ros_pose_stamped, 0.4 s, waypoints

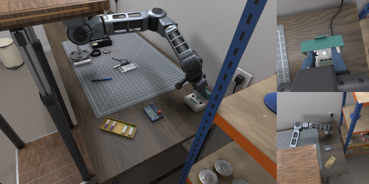R 760 -450 107, 49 1 -87, 1 -100 0, 41. Camera 157 -899 717, 35 65 -67, 88 -48 0
pose: {position: {x: 0.7598, y: -0.4496, z: 0.1071}, orientation: {x: -0.967, y: -0.005, z: -0.253, w: 0.003}}
gripper: {position: 0.0408}

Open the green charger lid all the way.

pose: {position: {x: 0.7473, y: -0.4497, z: 0.1037}, orientation: {x: -0.967, y: -0.005, z: -0.254, w: 0.003}}
